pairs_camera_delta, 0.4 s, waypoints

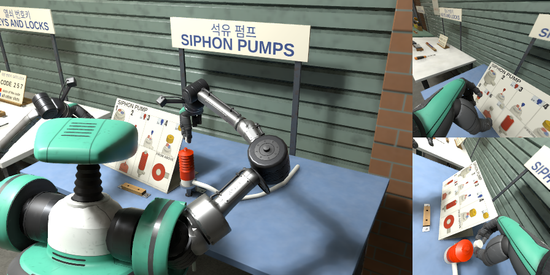R -61 -1 1299, 4 90 43, -24 -41 88, 12, tips 15 31 124, 23 59 125, 6 58 125, -10 43 56, -22 42 51. L -387 -52 1341, 66 47 58, 45 37 -81, 34, tips 15 -13 125, 15 -81 126, 6 -43 74, -10 -40 66, -21 -39 59. Base. Camera 786, -4 -90 -44

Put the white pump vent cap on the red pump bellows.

R: position x=-9 y=+20 z=-8 grip=-12 thumb thumb_x=+0 thumb_y=+14 thumb_z=-4 index index_x=-1 index_y=-6 index_z=-2 middle middle_x=+0 middle_y=-8 middle_z=-3 ring ring_x=+0 ring_y=+0 ring_z=+0 little little_x=+0 little_y=+0 little_z=+0 | L: position x=+0 y=+0 z=-1 grip=+1 thumb thumb_x=+0 thumb_y=+0 thumb_z=+0 index index_x=+0 index_y=+0 index_z=+0 middle middle_x=+0 middle_y=+0 middle_z=+0 ring ring_x=+0 ring_y=+0 ring_z=-1 little little_x=+1 little_y=+0 little_z=+0 | base forward=+0 left=+0 turn_left=+0.0
